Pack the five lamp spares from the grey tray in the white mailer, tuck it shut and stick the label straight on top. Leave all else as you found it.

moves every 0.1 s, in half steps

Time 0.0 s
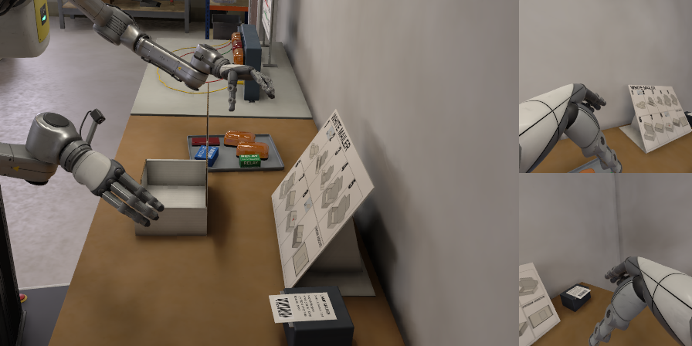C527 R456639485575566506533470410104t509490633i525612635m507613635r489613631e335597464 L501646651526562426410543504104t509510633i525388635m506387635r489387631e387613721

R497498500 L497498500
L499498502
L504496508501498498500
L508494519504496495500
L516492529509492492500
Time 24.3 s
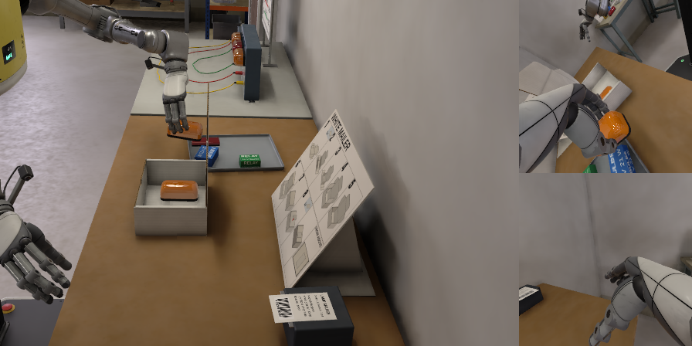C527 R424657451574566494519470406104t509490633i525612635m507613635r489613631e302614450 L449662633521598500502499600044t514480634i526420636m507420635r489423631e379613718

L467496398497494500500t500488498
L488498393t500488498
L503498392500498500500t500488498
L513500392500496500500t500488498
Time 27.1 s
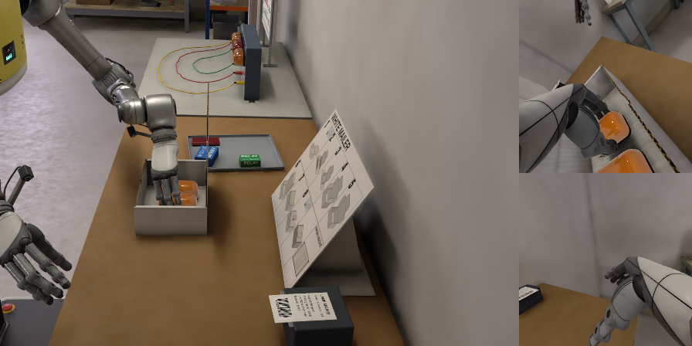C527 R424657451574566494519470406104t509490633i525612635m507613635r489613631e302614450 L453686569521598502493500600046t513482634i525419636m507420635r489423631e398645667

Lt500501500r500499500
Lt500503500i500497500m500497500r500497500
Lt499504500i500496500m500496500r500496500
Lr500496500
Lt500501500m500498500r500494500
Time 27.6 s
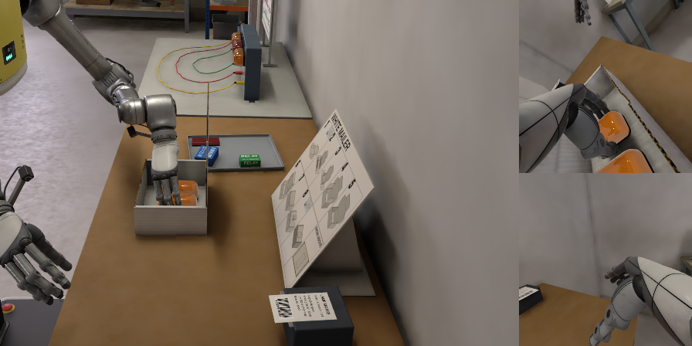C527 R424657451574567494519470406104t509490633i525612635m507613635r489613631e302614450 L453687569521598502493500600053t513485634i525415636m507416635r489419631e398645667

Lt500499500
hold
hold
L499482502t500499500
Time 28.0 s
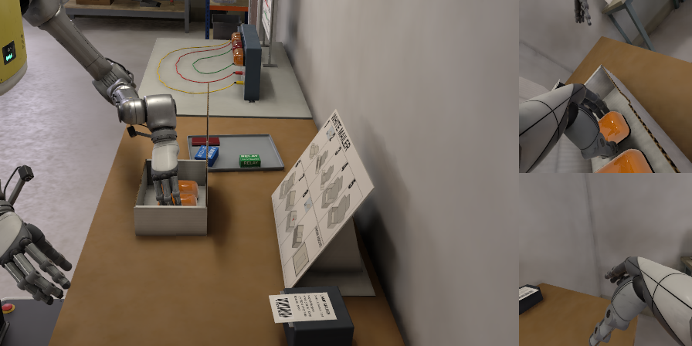C527 R424657451574567494519470406104t509490633i525612635m507613635r489613631e302614450 L453686569521598502493500600054t513485634i525414636m507415635r489414631e398645667

L498460503
L498432509
L498416519
L494424548499504502500
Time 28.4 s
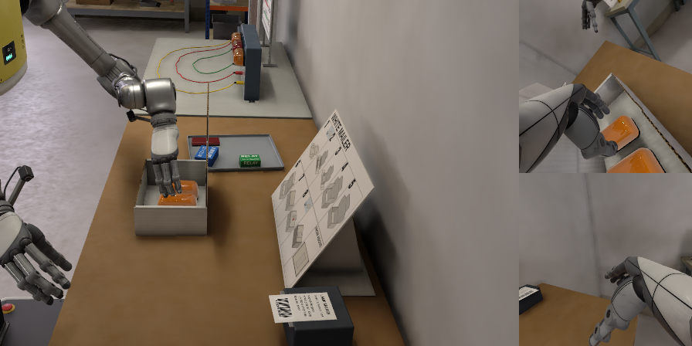C527 R424657451574566494519470406104t509490633i525612635m507613635r489613631e302614450 L453674571521598502493500600053t513484634i525414636m507415635r489414631e402641670

L491446578499506504500
L490470600498508506500
L490488607498508506500e469464592
L490496610498508506500e460462590
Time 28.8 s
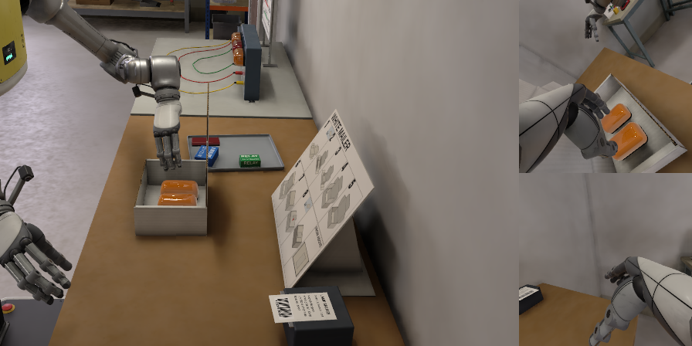C527 R424657451574566494519470406104t509490633i525612635m507613635r489613631e302614450 L451666590519598499498501600053t513484634i525414636m507415635r489414631e399633688

L491498608498508506500t500501500i500499500m500498500r500499500e460456587
L496498609499510504500t499504500i500496500m500496500r500496500e462450581
L503500610499510504500t500501500i500499500m500499500r500499500
L513504610498508506500t499504500i500496500m500496500r500496500
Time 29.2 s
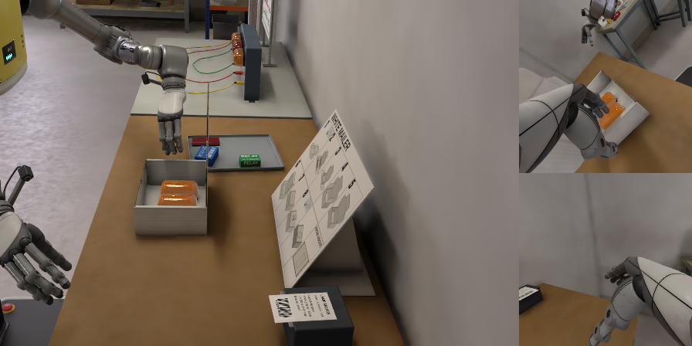C527 R424657451574566494519470406104t509490633i525612635m507613635r489613631e302614450 L450666612516599496505503600058t513486634i525412636m507412635r489411631e390623705

L524508608498508506500t500501500i500499500m500499500r500499500
L536512602498510506500t499505500i500495500m500495500r500495500
L546514595496510505500t500501500i500499500m500499500r500499500
L555516586498508503500t499504500i500496500m500496500r500496500
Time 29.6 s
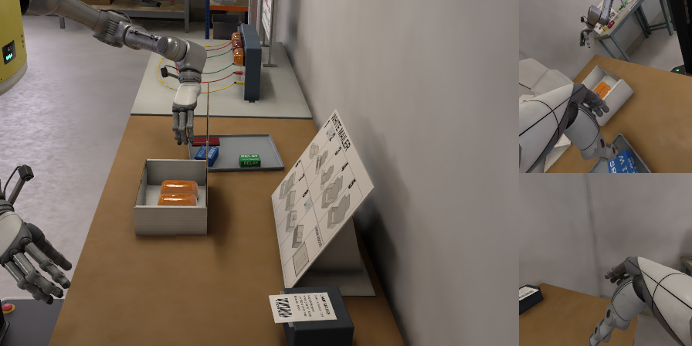C527 R424657451574566494519470406104t509490633i525612635m507613635r489613631e302614450 L458668634512599493512506599065t512490634i525408636m507408635r489408631e388613713

L559516574499506504500t500502500i500499500m500498500r500498500
L548514556500506503500t499505500i500495500m500495500r500495500
L534508535502504501500t499507500i500493500m500493500r500493500
L515504516502502501500t498510500i500490500m500490500r500490500
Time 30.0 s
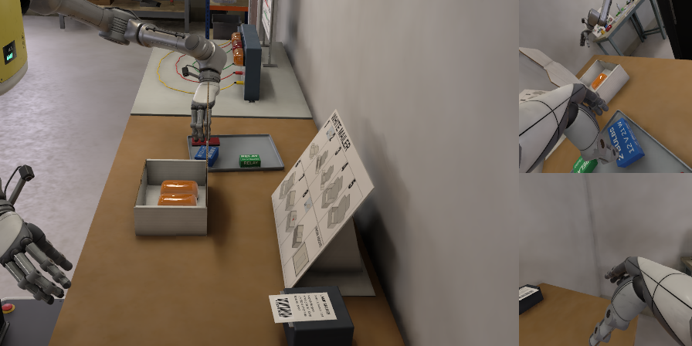C527 R425657451574567494519470406104t509490633i525612635m507613635r489613631e302614450 L468672647509599491517507598074t511494634i525404636m507404635r489403631e393612711

Lt498511500i500489500m500489500r500489500
Lt498510500m500490500r500491500
Li500494500r500494500
L499500502
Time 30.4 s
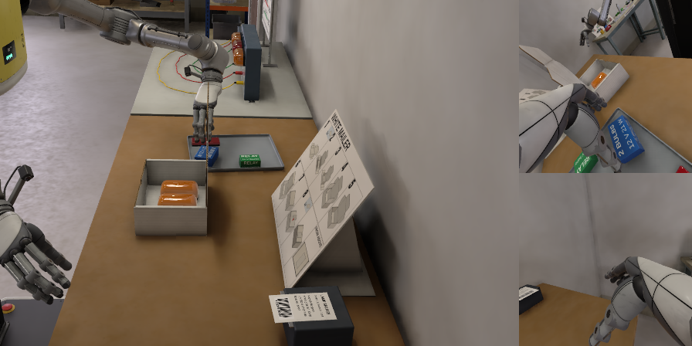C527 R424657451574566494519470406104t509490633i525612635m507613635r489613631e302614450 L469672647509599491517507598098t509507634i525393636m507392636r489392632e394611711

L500510500
L500524497
L500544497
L502556497t500499500i499499500m500501500r500501500
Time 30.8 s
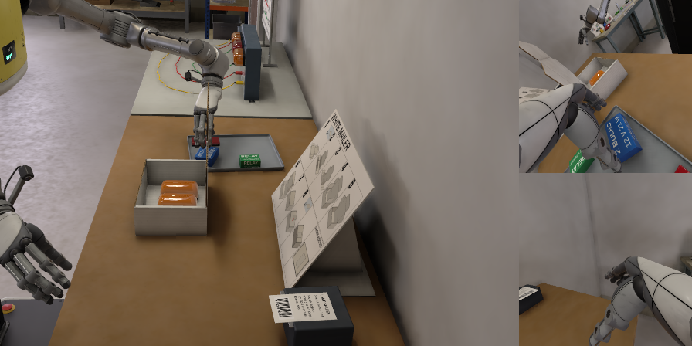C527 R424657451574567494519470406104t509490633i525612635m507613635r489613631e302614450 L469677647509599491517507598101t509508634i525390636m507390636r489390632e394614709

L501556498t500498501m499500500
L498548499t500493502i499502501m500501500r500503500
L497536500t500497500i500500499m500502500r500502500
L497524500i500502500m500503500r500502500
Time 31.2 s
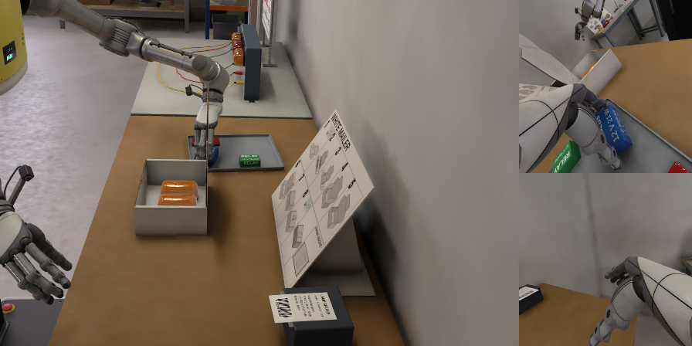C527 R424657451574567494519470406104t509490633i525612635m507613635r489613631e302614450 L469688646509599491517507598095t510503635i524392636m507391635r489392632e394619705

L499512502t499502499m499500500
Lt500494501i500505501m500503500
Lt500501500i501500500m500501500
Lt500499500i500499500m500501500r500502500
